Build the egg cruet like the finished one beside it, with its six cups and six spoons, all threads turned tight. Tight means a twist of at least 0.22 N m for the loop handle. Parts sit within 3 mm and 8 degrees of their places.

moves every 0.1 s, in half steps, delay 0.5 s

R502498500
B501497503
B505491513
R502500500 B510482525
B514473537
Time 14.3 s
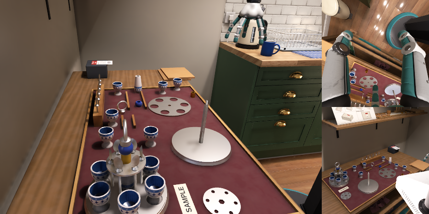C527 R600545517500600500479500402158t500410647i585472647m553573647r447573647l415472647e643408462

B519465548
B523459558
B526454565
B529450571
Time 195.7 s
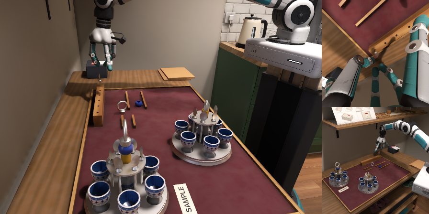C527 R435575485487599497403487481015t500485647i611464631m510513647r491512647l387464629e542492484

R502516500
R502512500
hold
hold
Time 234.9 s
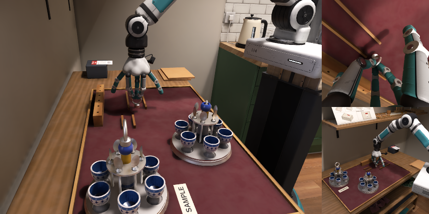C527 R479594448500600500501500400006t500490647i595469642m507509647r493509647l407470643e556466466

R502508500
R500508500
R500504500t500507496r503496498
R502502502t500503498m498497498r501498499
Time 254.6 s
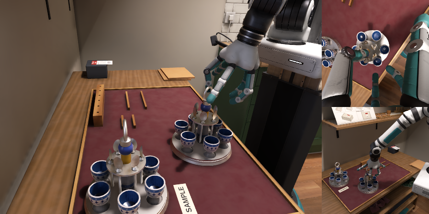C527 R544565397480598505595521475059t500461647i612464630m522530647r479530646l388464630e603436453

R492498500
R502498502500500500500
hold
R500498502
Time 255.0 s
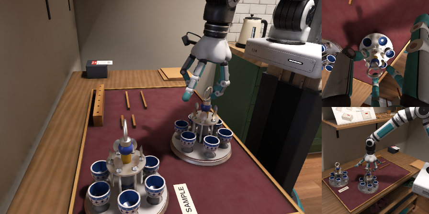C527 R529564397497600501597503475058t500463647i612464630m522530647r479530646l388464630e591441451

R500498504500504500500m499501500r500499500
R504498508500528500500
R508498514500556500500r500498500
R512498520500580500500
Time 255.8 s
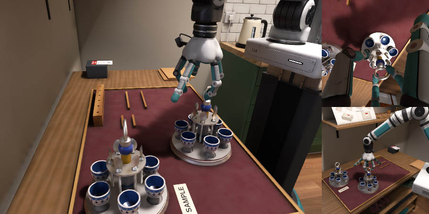C527 R528564397500600500589500455059t500463647i612464630m523529647r478531647l388464630e591441451

R526498505500600500500
R526498501500600500500
R524498495500600500500r501498499
R522498491500600500500m498503500
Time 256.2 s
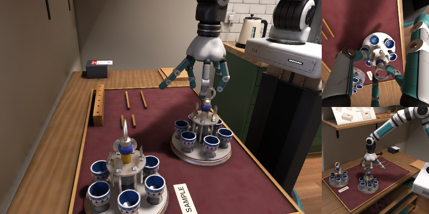C527 R532564401500600500534500406059t500463647i612464630m522529646r478530647l388464630e594439454

R518498488500600500500
R516498486498598500500
R512498482498598500500r502497499
R508498480500600500500m497505501
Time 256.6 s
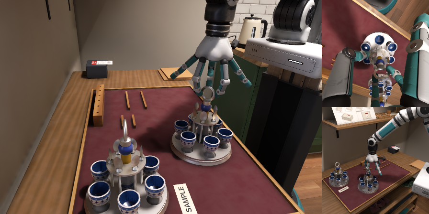C527 R538564400500600500461500408058t500463647i612464630m522529646r478530647l388464630e597437454

R505498478500598500500r502496499
R500498480498594500500m497507501r502495499
R496498484498586500500
R494498486500576500500m497509501r504493498
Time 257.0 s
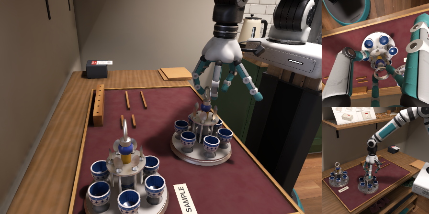C527 R541564396499600500409500459059t500463647i612464630m523528646r477531647l388464630e598437453

R494498490500564500500
R494498492498556500500m496511502r504491498
R494498496498548500500m496512502r505490497
R494498498500540500500m496513502r505489497
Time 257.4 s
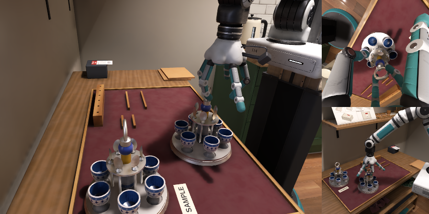C527 R542564391499600500404500527059t500463647i612464630m523526646r477533647l388464630e597439450

R496498500500528500500r505487496
R498498502500518500500m495514501
R498498502500514500500m495515501r506486496
R498498502500512500500m495516501r506485495
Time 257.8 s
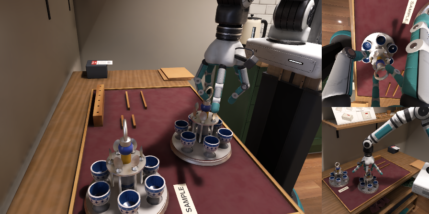C527 R540564389500600500423500564060t500463647i612464630m523525646r476535648l388464630e596440449

R500498504500512500500m495517501r507484495
R500498502498512500500m495518501r507483495
R500498502498512500500m494519501r507483494
R498498504500512500500m494519501r508482494
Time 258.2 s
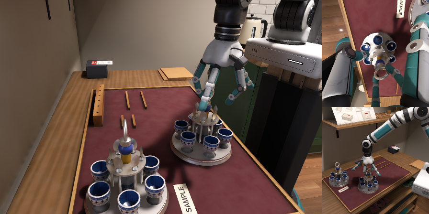C527 R539564388500600500434500575060t500463647i612464630m522525646r476535648l388464630e595440448

R498498502500512500500m494519501r508481494
R500498502500512500500m494520501r508481494
R500498502500512500500r509481493
R500498502500512500500m494520501r509480493
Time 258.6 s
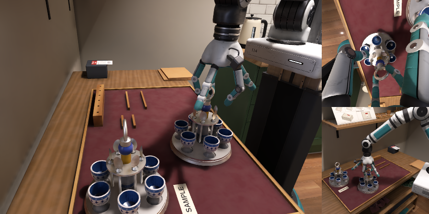C527 R539564387500600500440500580060t500463647i612464630m523527646r476534647l388464630e595441448

R498498502500516500500m493521501
R502498502500498500500r510479492
hold
R502498504m494520501r511479492
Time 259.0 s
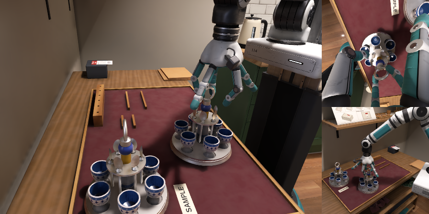C527 R538564387500600500445500584060t500463647i612464630m523528646r476533647l388464630e595441448

Rm494520501
Rr512479491
R502498504500500500500r512479491
R508496508500476500500r512478491
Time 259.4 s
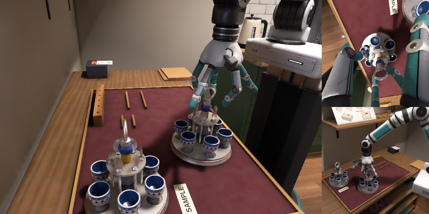C527 R538564387500600500445500583060t500463647i612464630m522530646r476532647l388464630e595441447

R514496514500446500500r513478491
R516494520498424500500
R515488524500410500500m494516500
R511476524500410500500m494513500r510486492
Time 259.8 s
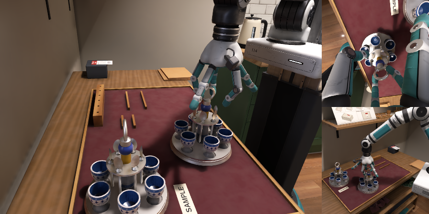C527 R538564387500600500444500583060t500463647i612464630m522530647r476531647l388464630e595441448

R505464522500418500500m493509499r508491494
R502452518500440500500m494502499r504498497
R502448516500462500500t500499500m502491500r495511505
R495460526t500495500m507489500r489519507
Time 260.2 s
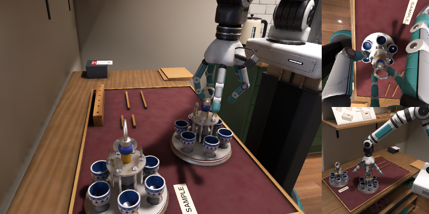C527 R541563391500600500409500541057t500463647i612464630m520539648r481521645l388464630e597439450

R489478546502504500500t500492500m509493499r487521506
R476486577502518500500t500490500m511499499r489518503
R468486605500526500500t500490500m510504499r491514501
R463480619500532500500m507504500
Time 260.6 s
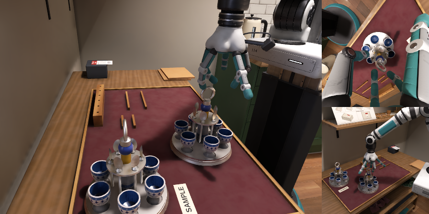C527 R542554394500600499400500494054t500463647i612464630m515546647r486515640l388464630e602435456

R463476621500536500500
R465474619500534500500
R465472615502530500500
R472478591502522500500
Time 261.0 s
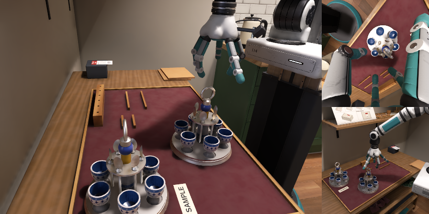C527 R537550410500600500400500504079t500452647i612464630m527539647r473538647l388464630e604432464

R482486564502514500500
R491494534
hold
hold
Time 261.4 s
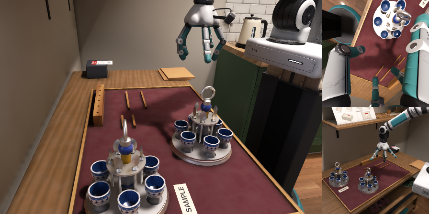C527 R529545435500600499404500529088t500448647i612464630m530542647r470542646l388464630e608430473

hold
R502498502
hold
hold
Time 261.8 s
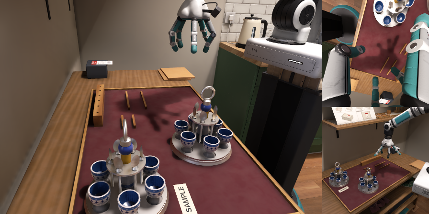C527 R526543444500600500406500535088t500448647i612464630m530542647r470542646l388464630e608429475

hold
hold
hold
hold
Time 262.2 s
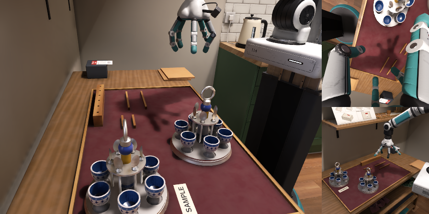C527 R526543444500600500406500535088t500448647i612464630m530542647r470542646l388464630e608429475

hold
hold
hold
hold
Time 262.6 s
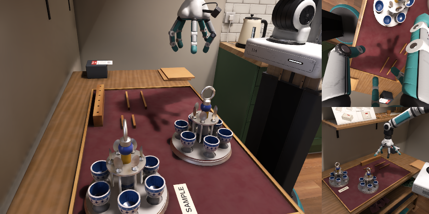C527 R526543444500600500406500535088t500448647i612464630m530542647r470542646l388464630e608429475

hold
hold
hold
hold
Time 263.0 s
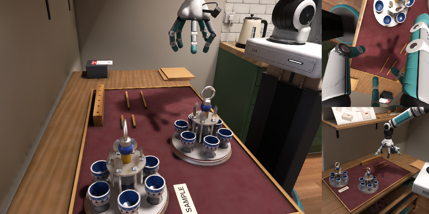C527 R526543444500600500406500535088t500448647i612464630m530542647r470542646l388464630e608429475

done
